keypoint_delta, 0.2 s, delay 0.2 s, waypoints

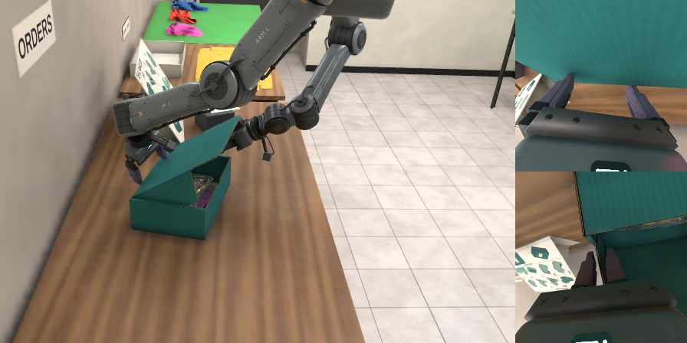R -86 736 1442, -83 54 14, -18 -1 -98, 22. L -262 750 1333, 8 91 41, -53 39 -75, 94. Base. Camera 863, 2 49 87, 100 -5 0

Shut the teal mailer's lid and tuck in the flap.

R568458485497501477505501519 L501501500502498503497502496 B500500500
